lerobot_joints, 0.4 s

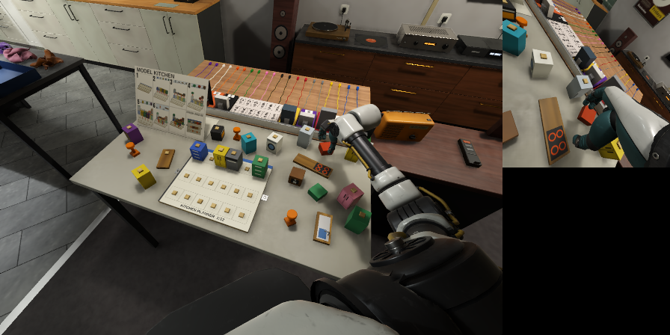R joints 12 49 86 41 -63 14, 483 -548 123, 0 0 -100, 96 -26 0, 63, tips 15 8 125, 24 85 125, 6 86 125, -10 40 66, -22 39 59. Torso joints 443. Base. Head -24 50. Camera 60 -36 695, 58 -26 -77, -41 -91 0
{"j1.pos": 11.6, "j2.pos": 49.3, "j3.pos": 85.8, "j4.pos": 40.6, "j5.pos": -62.6, "j6.pos": 13.6, "grip.pos": 65, "thumb_x.pos": 14.8, "thumb_y.pos": 7.9, "thumb_z.pos": 124.5, "index_x.pos": 24.0, "index_y.pos": 85.4, "index_z.pos": 125.3, "middle_x.pos": 6.1, "middle_y.pos": 85.7, "middle_z.pos": 125.3, "ring_x.pos": -9.7, "ring_y.pos": 39.8, "ring_z.pos": 65.9, "little_x.pos": -21.7, "little_y.pos": 39.2, "little_z.pos": 59.1, "t1.pos": 442.8, "forward.pos": 0.0, "left.pos": 0.0, "turn_left.pos": 0.0, "pan.pos": -24.2, "tilt.pos": 50.3}

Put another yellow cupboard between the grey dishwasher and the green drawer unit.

{"j1.pos": 17.3, "j2.pos": 50.1, "j3.pos": 70.8, "j4.pos": 30.8, "j5.pos": -61.2, "j6.pos": 27.5, "grip.pos": 65, "thumb_x.pos": 14.7, "thumb_y.pos": 7.3, "thumb_z.pos": 124.5, "index_x.pos": 24.0, "index_y.pos": 85.2, "index_z.pos": 125.3, "middle_x.pos": 6.1, "middle_y.pos": 85.7, "middle_z.pos": 125.2, "ring_x.pos": -9.8, "ring_y.pos": 39.8, "ring_z.pos": 66.0, "little_x.pos": -21.5, "little_y.pos": 39.3, "little_z.pos": 59.2, "t1.pos": 442.8, "forward.pos": -0.1, "left.pos": -0.1, "turn_left.pos": 0.0, "pan.pos": -24.2, "tilt.pos": 50.3}
